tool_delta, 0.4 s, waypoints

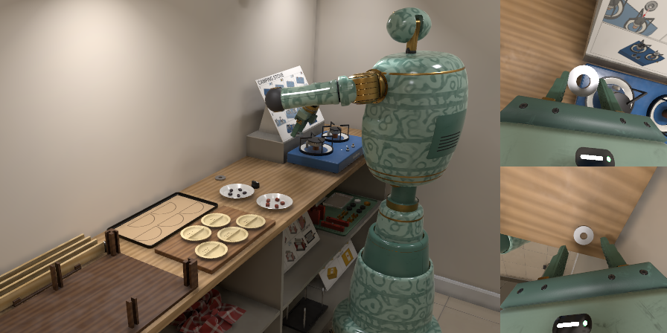R 669 781 2550, 0 100 0, 5 0 100, 61. L 204 685 2138, -36 91 21, 51 0 86, 53. Base. Camera 1706, 0 37 93, 100 0 0

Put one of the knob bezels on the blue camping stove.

R500500533500500500500 L475625488494500513490 B500500500
